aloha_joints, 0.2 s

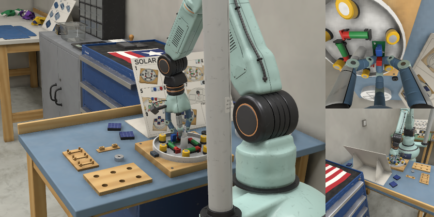R joints 8 22 118 -14 35 40, 385 -100 61, -7 -15 -99, 80 -60 4, 7, tips 0 -15 146, 9 7 146, -8 4 146. Torso joints 256. Base. Camera -664 842 655, 73 -60 -34, -62 -78 4
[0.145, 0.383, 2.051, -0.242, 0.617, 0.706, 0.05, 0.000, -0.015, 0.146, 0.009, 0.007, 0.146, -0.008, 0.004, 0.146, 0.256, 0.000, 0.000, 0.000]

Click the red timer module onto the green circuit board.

[0.144, 0.391, 2.051, -0.244, 0.610, 0.710, 0.00, -0.001, -0.003, 0.140, -0.006, -0.006, 0.135, 0.005, -0.001, 0.139, 0.256, 0.000, 0.000, 0.000]
